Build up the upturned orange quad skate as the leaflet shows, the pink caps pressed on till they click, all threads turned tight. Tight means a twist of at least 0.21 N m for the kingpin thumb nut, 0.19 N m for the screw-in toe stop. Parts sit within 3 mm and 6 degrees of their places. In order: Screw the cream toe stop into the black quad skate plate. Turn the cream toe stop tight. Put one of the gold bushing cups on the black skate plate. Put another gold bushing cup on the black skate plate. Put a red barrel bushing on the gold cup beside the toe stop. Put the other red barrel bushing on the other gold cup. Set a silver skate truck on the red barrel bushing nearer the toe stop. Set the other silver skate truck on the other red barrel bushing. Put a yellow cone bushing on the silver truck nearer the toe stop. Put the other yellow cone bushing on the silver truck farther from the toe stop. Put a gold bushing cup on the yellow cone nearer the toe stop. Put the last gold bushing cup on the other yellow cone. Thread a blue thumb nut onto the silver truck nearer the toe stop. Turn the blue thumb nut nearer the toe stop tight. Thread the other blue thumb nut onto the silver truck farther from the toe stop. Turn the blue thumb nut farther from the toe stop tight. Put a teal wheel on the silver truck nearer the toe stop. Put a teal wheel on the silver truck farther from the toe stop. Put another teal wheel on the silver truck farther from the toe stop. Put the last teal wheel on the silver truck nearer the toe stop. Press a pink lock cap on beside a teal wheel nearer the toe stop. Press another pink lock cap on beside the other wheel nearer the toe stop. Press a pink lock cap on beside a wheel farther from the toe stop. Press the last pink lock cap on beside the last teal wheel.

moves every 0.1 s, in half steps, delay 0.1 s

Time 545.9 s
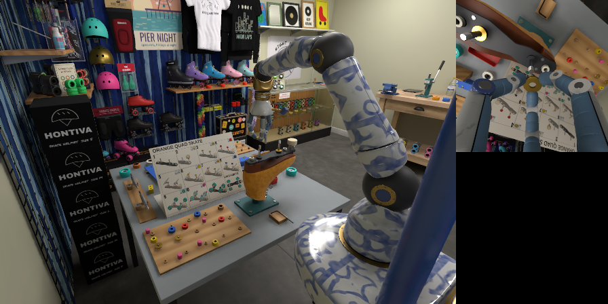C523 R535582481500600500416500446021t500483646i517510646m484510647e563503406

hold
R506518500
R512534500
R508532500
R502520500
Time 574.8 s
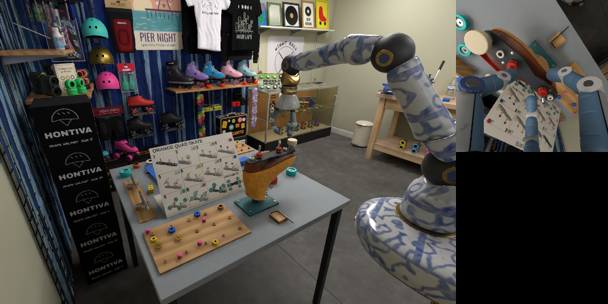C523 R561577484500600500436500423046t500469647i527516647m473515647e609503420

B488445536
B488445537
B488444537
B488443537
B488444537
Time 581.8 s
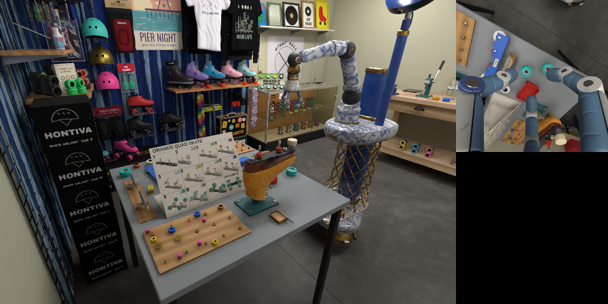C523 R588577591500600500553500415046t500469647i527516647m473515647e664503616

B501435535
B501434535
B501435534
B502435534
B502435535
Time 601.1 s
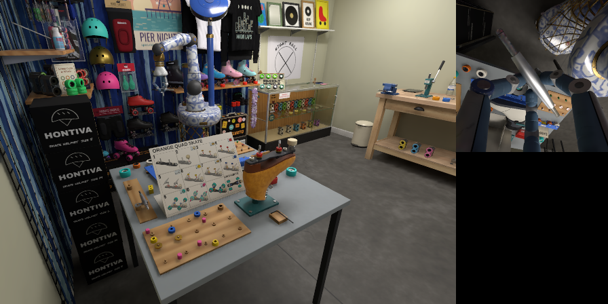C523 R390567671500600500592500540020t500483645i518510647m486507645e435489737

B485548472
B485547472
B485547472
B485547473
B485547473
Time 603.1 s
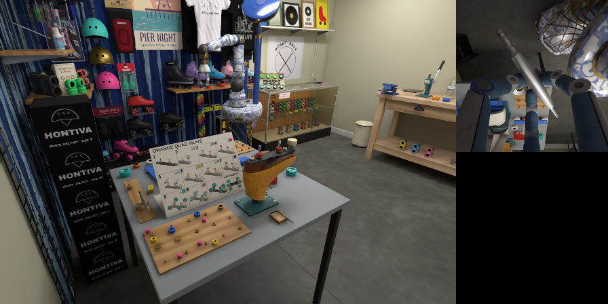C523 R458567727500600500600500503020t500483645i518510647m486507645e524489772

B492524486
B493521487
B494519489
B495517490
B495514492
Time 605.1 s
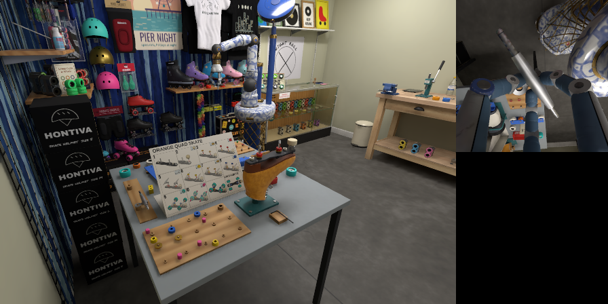C523 R481567735500600500600500493020t500483645i518510647m486507645e551489773

Rt501502499 B500521488
B501523487
B501525486
B501526485
B501529484
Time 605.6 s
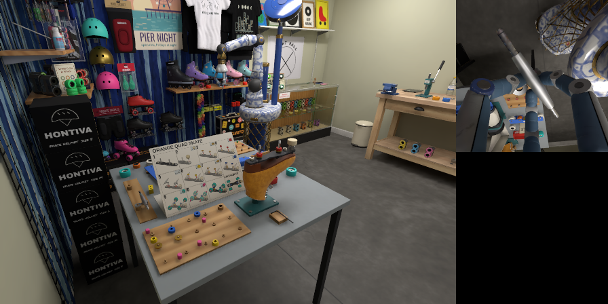C523 R490567735500600500599500488020t500483645i518510647m486507645e562489770

B501530484
B501532483
B501534481
B501535480
B501537479
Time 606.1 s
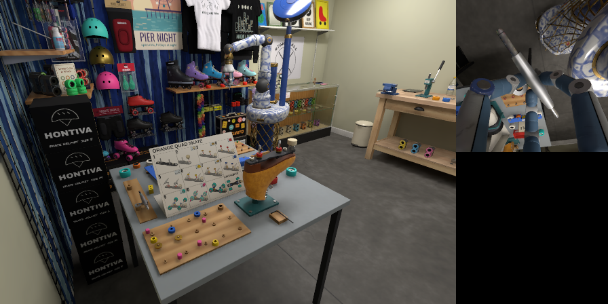C523 R504567734500600500598500481020t500483645i518510647m486507645e578489764

B501539479
B501541478
B502541477
B502542476
B502545475
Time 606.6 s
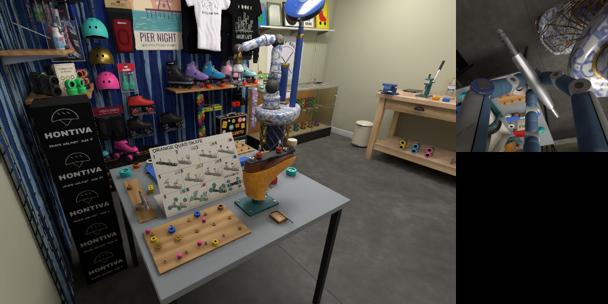C523 R522567731500600500596500473020t500483645i518510647m486507645e597489755

B501546475
B501547474
B502548473
B502549473
B502550473
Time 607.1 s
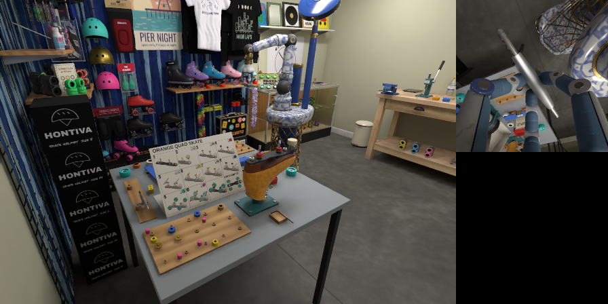C523 R541567727500600500593500464020t500483645i518510647m486507645e620489743

B502552472
B502552471
B502553470
B503554470
B503554470
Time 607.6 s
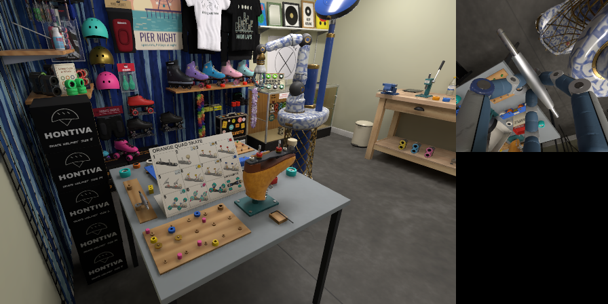C523 R563567719500600500589500454020t500483645i518510647m486507645e643489727

B502555469
B502556469
B502556469
B503556469
B503557468
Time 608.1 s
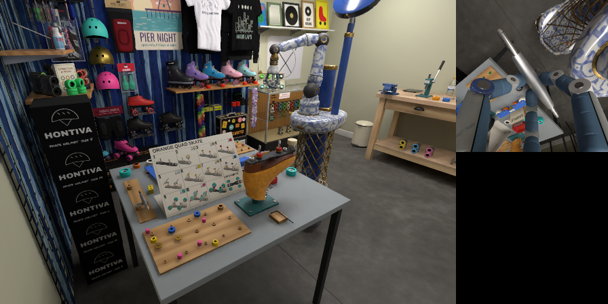C523 R586567708500600500583500444020t500483645i518510647m486507645e665489706

B503558468
B502558468
B502558469
B502558468
B503558468
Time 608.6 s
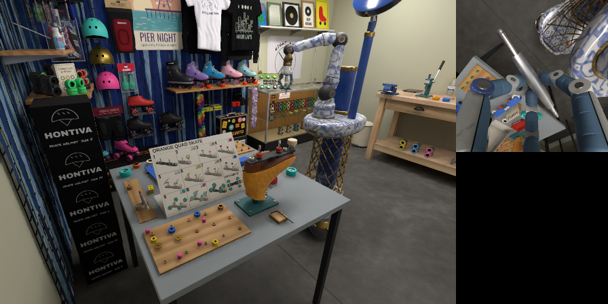C523 R607567694500600500576500435020t500483645i518510647m486507645e686489683

B503557468
B503558468
B502557468
B502557469
B502557469
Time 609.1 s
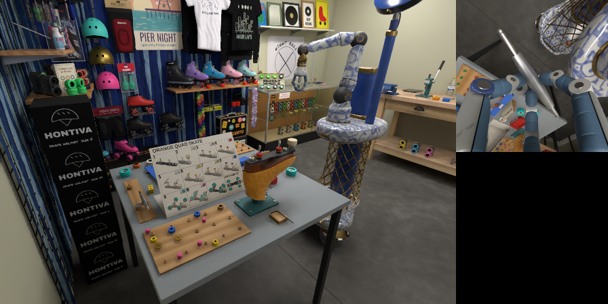C523 R627567677500600500567500426020t500483645i518510647m486507645e704489656

B503557469
B503556468
B503555469
B502554470
B502554470
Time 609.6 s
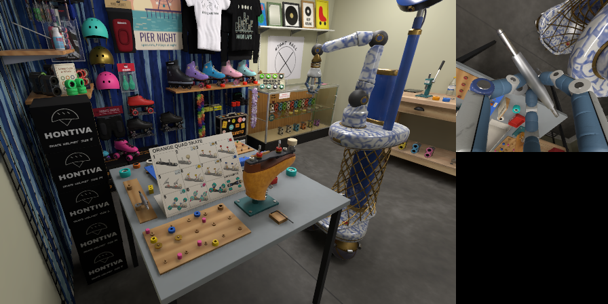C523 R644567659500600500558500418020t500483645i518510647m486507645e718489629

B502553471
B502552471
B502551472
B502551472
B502549473
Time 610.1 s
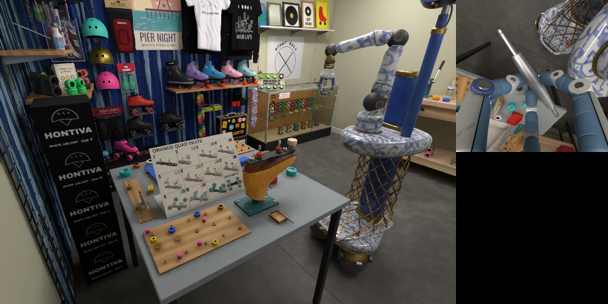C523 R658567640500600500548500412020t500483645i518510647m486507645e728489602

B502547473
B502547474
B502546475
B502544476
B501542476
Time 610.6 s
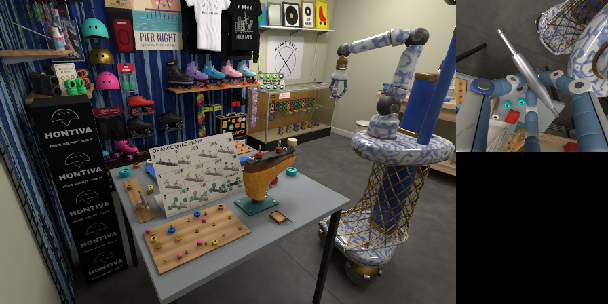C523 R669567621500600500539500408020t500483645i518510647m486507645e735489577

B501541477
B501541478
B501539479
B501537479
B502535480
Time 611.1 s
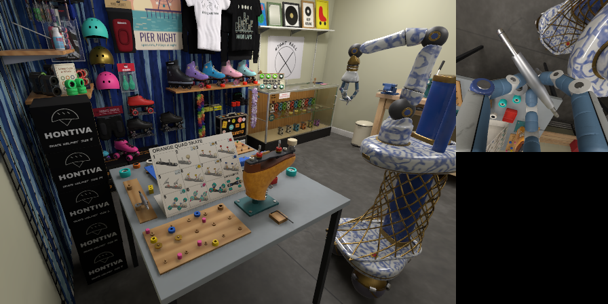C523 R677567605500600500531500405020t500483645i518510647m486507645e739489555

B502533482
B501532483
B500530483
B501529484
B501527485
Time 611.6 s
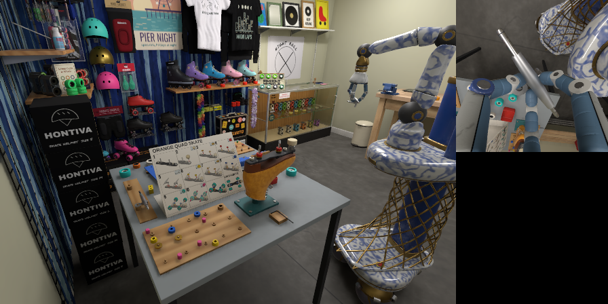C523 R682567591500600500524500403020t500483645i518510647m486507645e740489537

B501525486
B500522487
B500520489
B500519490
B501517491
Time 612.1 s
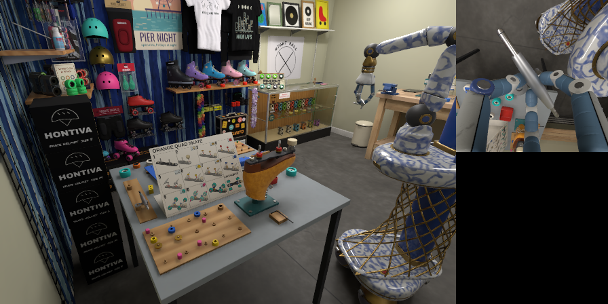C523 R685567581500600500519500402020t500483645i518510647m486507645e741489524

B501515492
B500513493
B500511494
B500509495
B500507496
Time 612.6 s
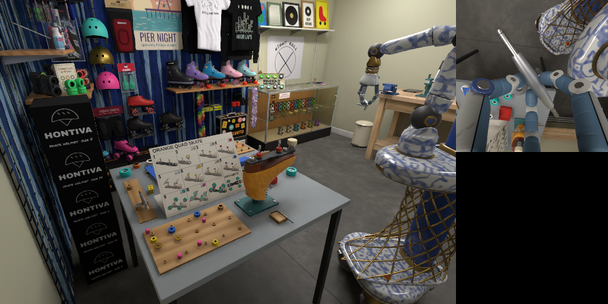C523 R687567574500600500517500401020t500483645i518510647m486507645e740489516

B500505497
hold
B500502499
B501504497
B502508494
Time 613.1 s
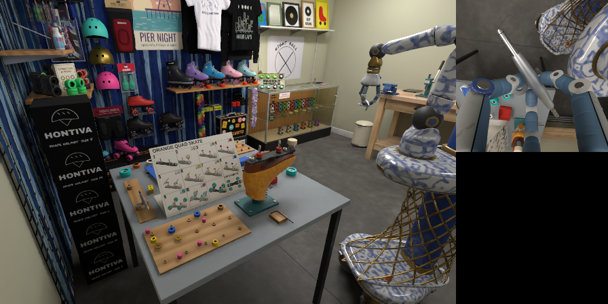C523 R687567573500600500516500401020t500483645i518510647m486507645e740489513

B503512491
B504517488
B505521485
B507526482
B508530478
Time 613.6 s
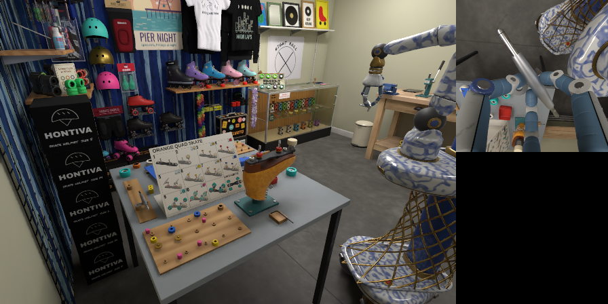C523 R687567567500600500512500401020t500483645i518510647m486507645e738489506

B509534475
B509537473
B511541471
B512545468
B513548465
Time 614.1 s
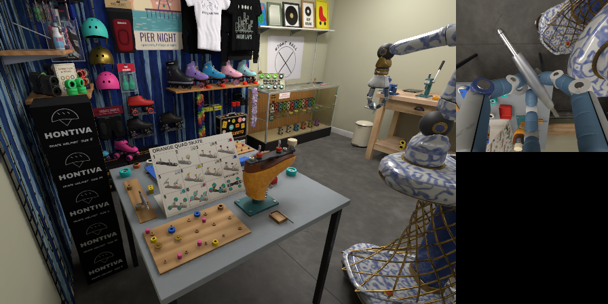C523 R687567553500600500502500400020t500483645i518510647m486507645e732489487

B513551463
B514553461
B515556460
B516558459
B516559457
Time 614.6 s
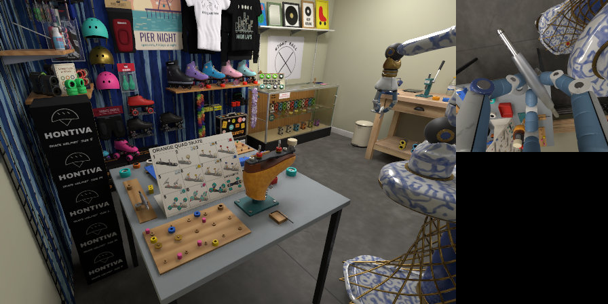C523 R684567533500600500488500401020t500483645i518510647m486507645e719489461

B517560456
B517562455
B518563454
B518563454
B517563455
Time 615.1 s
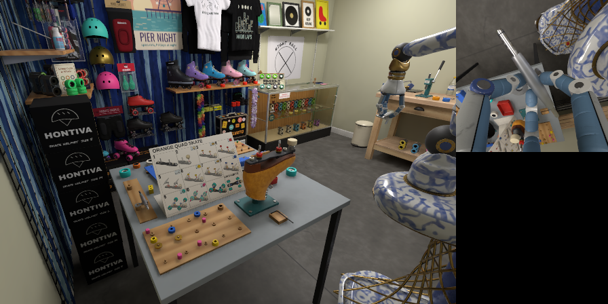C523 R676567509500600500471500404020t500483645i518510647m486507645e699489433

B517563455
B517563454
B517562455
B517560456
B516558458
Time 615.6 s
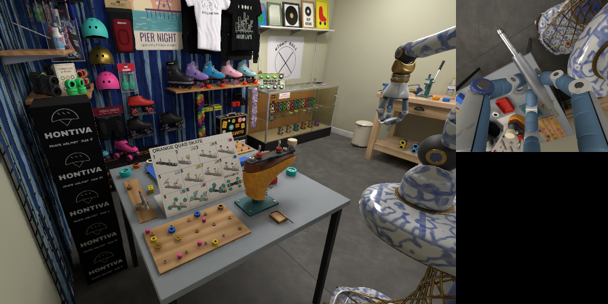C523 R665567487500600500455500411020t500483645i518510647m486507645e674489407

B516557459
B515555460
B514552462
B513549464
B512547467
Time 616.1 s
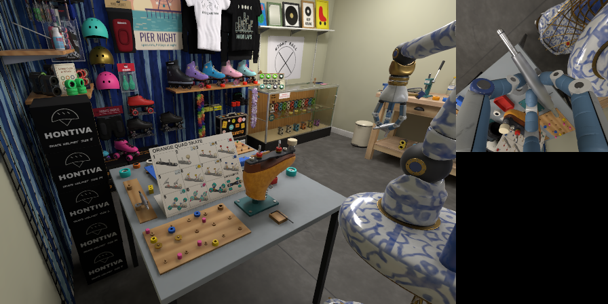C523 R651567469500600500442500418020t500483645i518510647m486507645e648489389

B511543469
B510540471
B510536474
B509532477
B507528480
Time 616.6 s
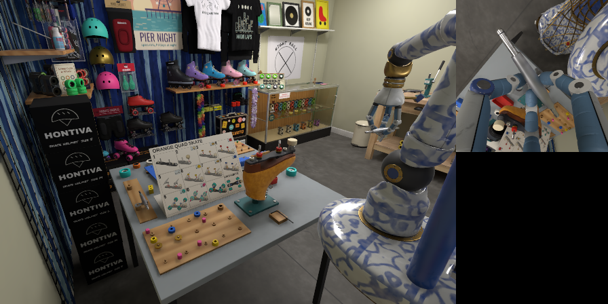C523 R639567457500600500433500426020t500483645i518510647m486507645e627489378

B505524483
B505520486
B504515489
B503511492
B501506495
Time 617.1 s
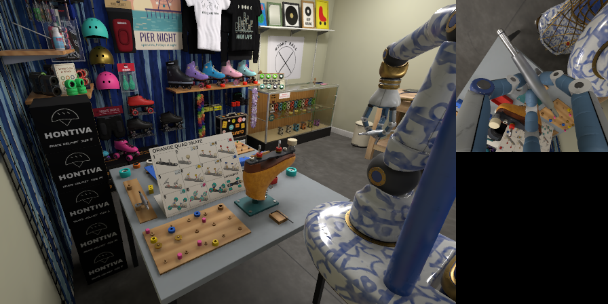C523 R632567451500600500429500430020t500483645i518510647m486507645e615489373

hold
hold
hold
hold
hold
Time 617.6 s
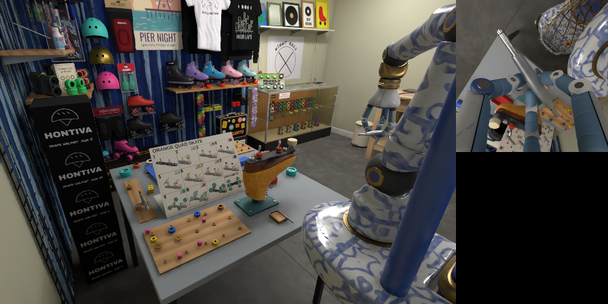C523 R632567450500600500428500431020t500483645i518510647m486507645e614489372

B503501504
B508503512
B515505522
B522507532
B529510541
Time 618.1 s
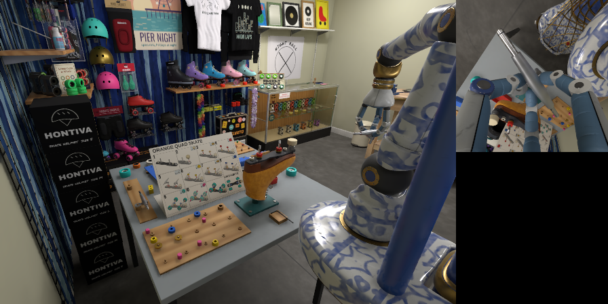C523 R626567453500600500430500428020t500483645i518510647m486507645e611489374

B534512549
B538514556
B542516561
B545517565
B546517568
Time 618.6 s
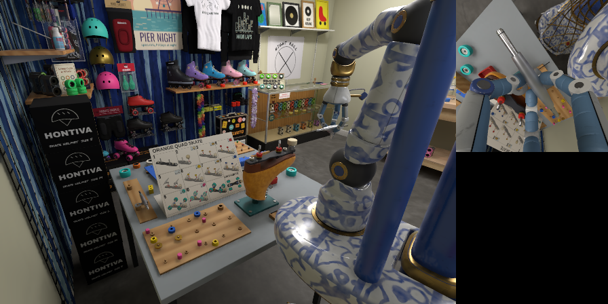C523 R594567465500600500445500416020t500483645i518510647m486507645e594489385

B547518570
B547518569
B546517567
B544516564
B541515559
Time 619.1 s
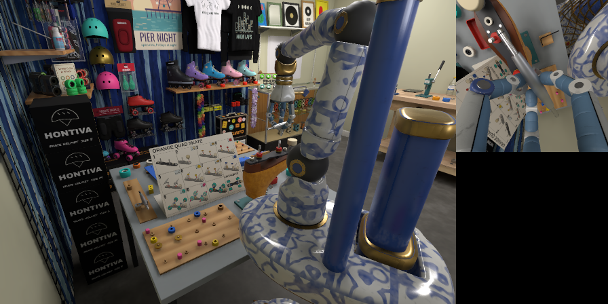C523 R547567472500600500469500405020t500483645i518510647m486507645e568489395

B537513553
B531511546
B525509537
B519507528
B513504519
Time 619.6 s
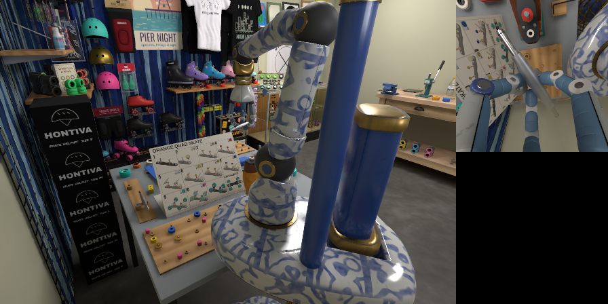C523 R513567469500600500487500401020t500483645i518510647m486507645e548489397

B506502509
hold
hold
hold
hold
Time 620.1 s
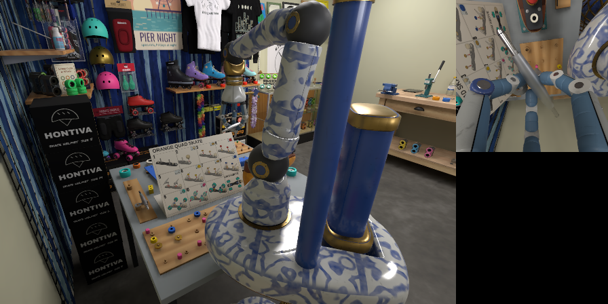C523 R507567467500600500491500400020t500483645i518510647m486507645e544489397

R516496507500528500500
R532492513500558500500
R543490517500580500500
R545492517500594500500
R543494517500600500500
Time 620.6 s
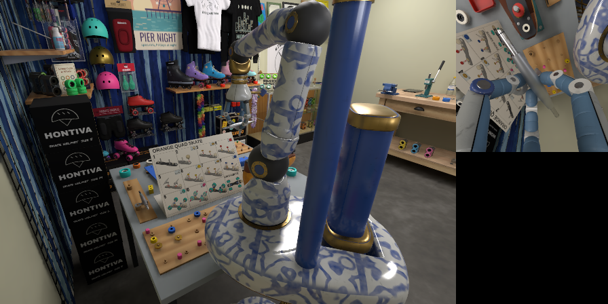C523 R513566470500600500455500411020t500483645i518510647m486507645e544489396

R540496515500600498500
R540496515500602498500
R541496517500602500500
R541498517500602500500
R541500517500600500500
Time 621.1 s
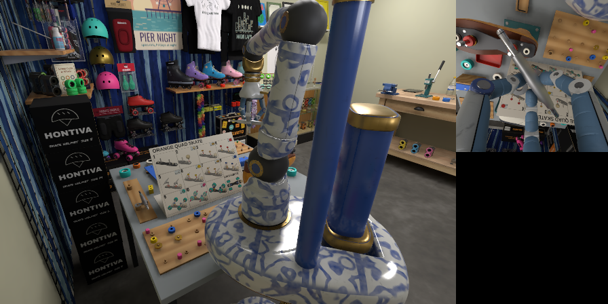C523 R525565473500600500401500485020t500483645i518510647m486507645e541489395

R541498519500600498500
R543498519500600498500
R541500519500598500500
R541500519500600500500
R541502521500600498500
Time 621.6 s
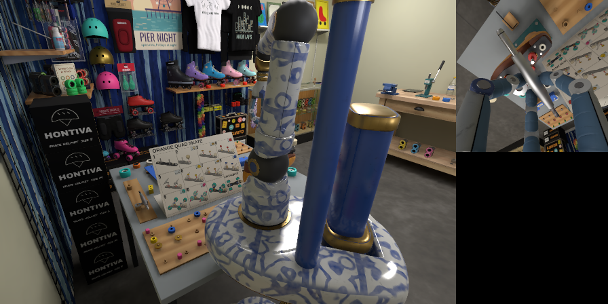C523 R536565478500600500430500571020t500483645i518510647m486507645e537488398

R541502523500600498500
R541504523500602500500
R543504523500602500500
R543506523500602500500t501501500i491495495
R541508525502602498500m504502499
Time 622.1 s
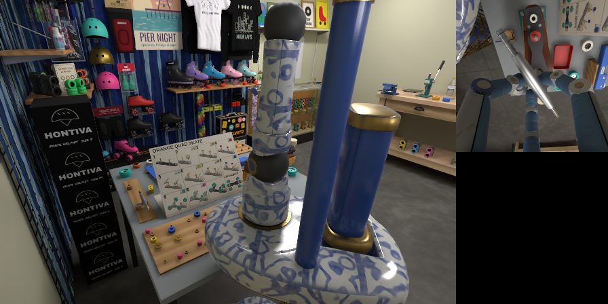C523 R548566483500600499518501598020t500483645i518510647m486507645e533488405

R541510525502602498500
R541510525500600500500
R541514525500600500500
R539518525500600498500
R537526525502600498500
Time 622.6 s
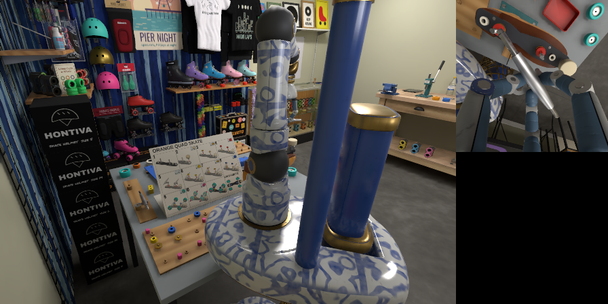C523 R559569490500600499591501542020t500483645i517510646m486507645e530490416

R535534523502600500500
R527540517500588500500
R516542511500570498500
R508528506502540498500
hold
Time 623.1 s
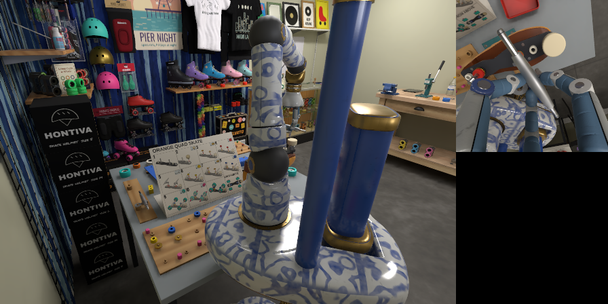C523 R567578495500600499592500460020t500483645i517510646m486507645e527493428

R500500498
hold
R496502502502500498500
R478510511511500484500
R463520517521500471500
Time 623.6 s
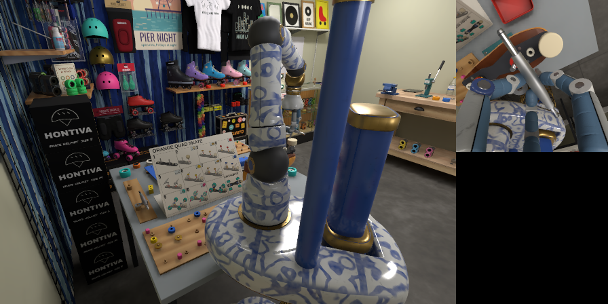C523 R568580495501600501589500454020t500483645i517510646m486507645e526493428

R468520513519500477500
R488516504
R500516502i492495496
R500514500
R500512498
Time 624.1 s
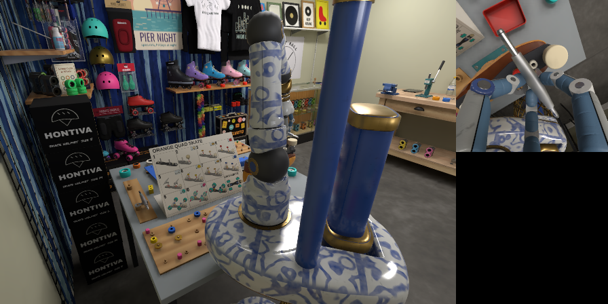C523 R563585498515598511588492454020t500483645i517510646m486507645e524491422

R500510496
R500508496
R500508496
R500506498
R500504500
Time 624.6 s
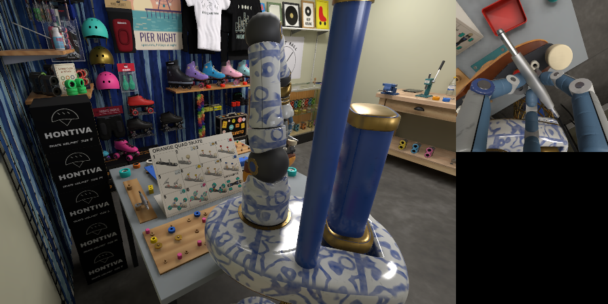C523 R563588497515598511588492454020t500483645i517510646m486507645e524491423

hold
hold
hold
R500508500
R500518500
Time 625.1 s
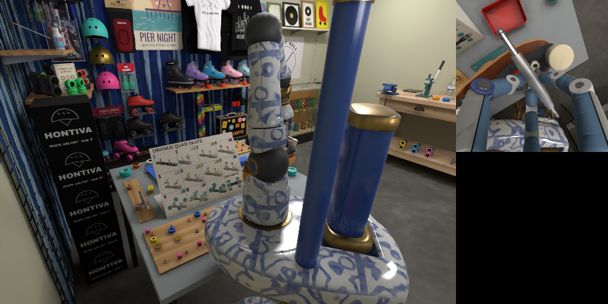C523 R563589497515598511588492454020t500483645i517510646m486507645e524491423

R500520500
R500518500
R500514500
R500510500
R500508500
